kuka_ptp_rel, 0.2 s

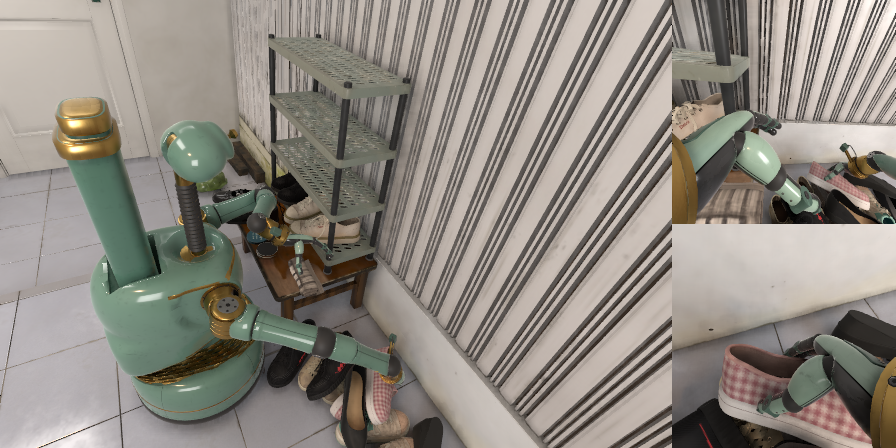R joints 85 38 28 34 -3 -43 20, 489 -333 131, -2 67 -74, 61 -58 -54, 59, tips 13 4 105, 18 74 106, 3 77 105. L joints 97 11 110 127 48 94 -37, 344 -102 442, 19 -76 -62, -97 -24 0, 81, tips 13 16 100, 17 -95 101, 3 -94 103. Torso joints 15. Camera -5 -727 1150, 42 66 -62, 88 -47 9

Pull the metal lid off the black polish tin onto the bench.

R: PTP_REL {A1 -3.55, A2 -2.04, A3 0.81, A4 -7.92, A5 0.94, A6 -5.92, A7 0.19}
R: GRIP(43.5)
